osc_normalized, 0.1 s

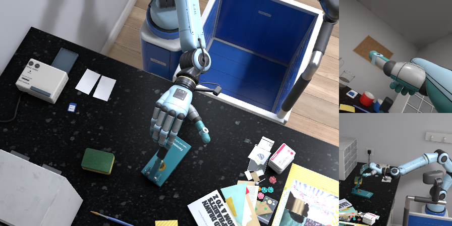R -13 654 195, -1 83 -56, -1 56 83, 0, tips 119 71 90, 25 65 149, 5 65 149, -15 66 145, -31 70 130. Camera -158 1054 1476, 13 -35 -93, -92 -39 2

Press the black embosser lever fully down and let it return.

[0.009, 0.037, -0.052, 0.000, 0.000, 0.000, 1.00, 0.000, 0.000, 0.000, 0.000, 0.000, 0.000, 0.000, 0.000, 0.000, 0.000, 0.000, 0.000, 0.000, 0.000, 0.000]
